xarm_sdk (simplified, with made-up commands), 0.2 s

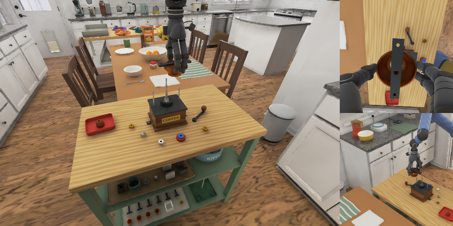R 820 -58 270, 0 0 -100, -96 -29 0, 92, tips 0 -59 177, 15 56 178, -15 56 178. Base. Head -3 38. Camera 143 -7 526, 79 -3 -62, -4 -100 0
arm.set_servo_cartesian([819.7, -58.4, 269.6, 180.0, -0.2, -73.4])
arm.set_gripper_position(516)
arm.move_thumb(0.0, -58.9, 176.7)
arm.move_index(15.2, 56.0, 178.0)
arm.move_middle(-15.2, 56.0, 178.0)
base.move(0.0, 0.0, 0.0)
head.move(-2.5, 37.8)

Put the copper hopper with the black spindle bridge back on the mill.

arm.set_servo_cartesian([785.4, -35.7, 291.7, 179.6, 0.0, -73.4])
arm.set_gripper_position(432)
arm.move_thumb(0.0, -43.9, 175.8)
arm.move_index(15.2, 43.5, 177.4)
arm.move_middle(-15.2, 43.5, 177.4)
base.move(0.0, 0.1, 0.0)
head.move(-2.4, 37.9)
